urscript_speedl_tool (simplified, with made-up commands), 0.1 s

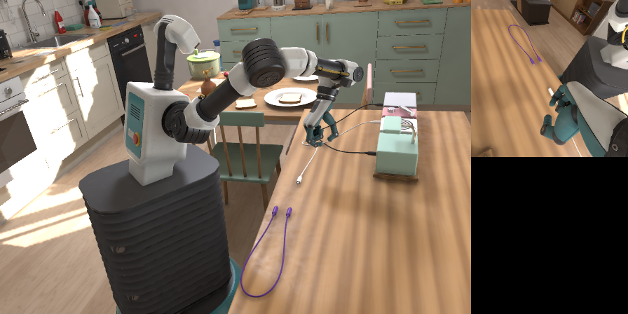R 224 570 1084, 29 93 -21, -92 22 -31, 10, tips 17 29 106, 18 65 108, 6 44 74, -10 40 66, -21 39 59. Base. Camera 1468, -5 47 88, 100 10 0

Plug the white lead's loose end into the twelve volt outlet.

speedl(in_tool([0.000, 0.000, 0.000, 0.00, 0.00, 0.00]), a=5)
rq_move(228)
set_thumb([0.000, 0.000, 0.000])
set_index([0.000, 0.000, 0.000])
set_middle([0.000, 0.000, 0.000])
set_ring([0.000, 0.000, 0.000])
set_little([0.000, 0.000, 0.000])
set_base([-0.022, 0.017, -0.10])
